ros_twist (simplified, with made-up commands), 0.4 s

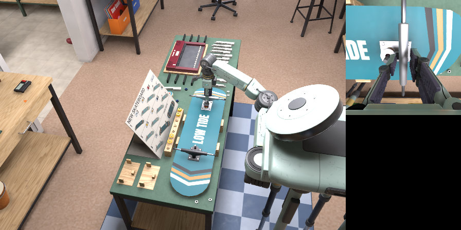R 534 -511 121, 1 0 -100, 0 -100 0, 27. Base. Camera 336 786 1346, 21 -66 -72, -97 -24 -7

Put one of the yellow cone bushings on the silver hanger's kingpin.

twist: {linear: {x: 0.000, y: -0.001, z: 0.075}, angular: {x: 0.00, y: 0.00, z: 0.03}}
gripper: {position: 0.028}
cmd_vel: {linear: {x: 0.000, y: 0.000}, angular: {z: 0.000}}
